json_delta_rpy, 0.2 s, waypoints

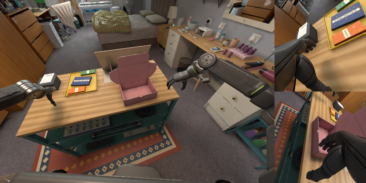R 529 -210 975, 1 0 -100, 11 99 0, 64, tips 13 1 104, 18 78 105, 4 78 105, -10 79 102, -23 79 90. L 471 530 911, 1 -1 -100, -81 -59 0, 81, tips 13 26 94, 18 -105 94, 3 -106 95, -11 -106 92, -25 -102 74. Base. Camera 118 -8 1402, 66 4 -75, 5 -100 -1

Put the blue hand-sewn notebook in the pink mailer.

{"right": {"position": {"x": 5.4, "y": 4.4, "z": -2.3}, "rotation": {"roll": -0.3, "pitch": 0.3, "yaw": 0.0}, "thumb": {"thumb_x": 0.1, "thumb_y": -0.3, "thumb_z": 0.0}, "index": {"index_x": 0.0, "index_y": 0.1, "index_z": 0.0}, "middle": {"middle_x": 0.0, "middle_y": 0.2, "middle_z": 0.0}, "ring": {"ring_x": 0.0, "ring_y": -0.2, "ring_z": 0.0}, "little": {"little_x": -0.1, "little_y": 0.0, "little_z": 0.0}}, "left": {"position": {"x": 4.9, "y": 3.7, "z": -5.2}, "rotation": {"roll": -0.2, "pitch": 0.3, "yaw": 0.0}, "grip": 0.99, "thumb": {"thumb_x": -1.0, "thumb_y": 0.5, "thumb_z": -0.1}, "index": {"index_x": 0.0, "index_y": -0.4, "index_z": -0.6}, "middle": {"middle_x": 0.0, "middle_y": 0.0, "middle_z": 0.1}, "ring": {"ring_x": 0.1, "ring_y": -0.6, "ring_z": -0.6}, "little": {"little_x": 0.0, "little_y": -0.1, "little_z": 0.0}}, "base": {"forward": -0.7, "left": 57.4, "turn_left": -6.1}}
